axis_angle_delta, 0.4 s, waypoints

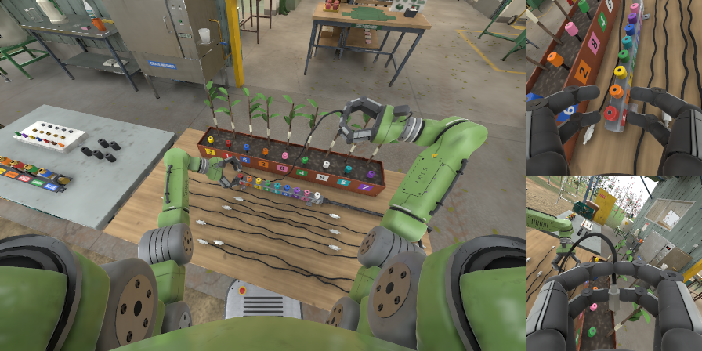R 522 -215 1221, 46 88 -13, 78 -34 52, 0, tips 18 -7 130, 18 6 131, -18 11 128, -18 -12 127. L 552 106 901, 19 -77 -60, -92 7 -38, 34, tips 18 25 130, 18 -25 131, -18 -25 131, -18 25 131. Base. Head 0 55. Camera 106 -1 1531, 57 0 -82, 0 -100 0

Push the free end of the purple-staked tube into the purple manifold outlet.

right position: 2.0 5.6 8.4; rotation: 0.84 0.21 0.50 6.0; gripper: 0.0; thumb: 0.0 2.4 -2.2; index: 0.0 -3.5 -3.7; middle: 0.0 -3.2 -2.8; ring: 0.0 3.3 -2.8
left position: -1.4 -3.7 0.9; rotation: -0.87 0.45 -0.19 11.4; gripper: 3.4; thumb: 0.0 -0.1 0.0; index: 0.0 0.0 0.0; middle: 0.0 0.0 0.0; ring: 0.0 0.0 0.0
base: 0.0 0.0 0.0
